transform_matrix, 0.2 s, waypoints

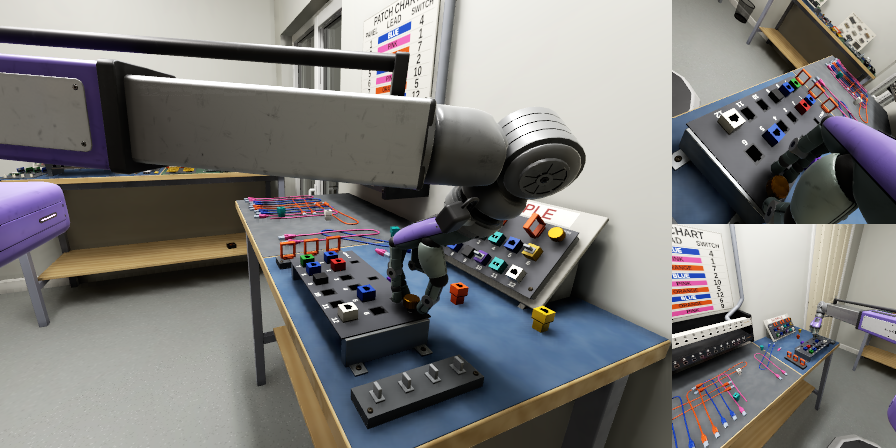R 683 -135 64, 0 0 -100, -35 94 0, 23, tips 15 28 122, 24 66 123, 6 66 123, -9 31 78, -18 32 70. Base. Camera 488 -483 285, 23 93 -29, 97 -24 2
matrix: -0.936 -0.351 0.001 0.683 -0.351 0.936 0.002 -0.135 -0.001 0.001 -1.000 0.064; gripper: 0.023; thumb: 0.015 0.028 0.122; index: 0.024 0.066 0.123; middle: 0.006 0.066 0.123; ring: -0.009 0.031 0.078; little: -0.018 0.032 0.070
base: 0.000 0.000 0.000

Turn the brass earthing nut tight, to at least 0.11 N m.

matrix: -0.951 -0.310 0.000 0.683 -0.310 0.951 0.001 -0.135 0.000 0.001 -1.000 0.063; gripper: 0.013; thumb: 0.015 0.034 0.121; index: 0.024 0.060 0.122; middle: 0.006 0.062 0.123; ring: -0.008 0.031 0.077; little: -0.018 0.033 0.071
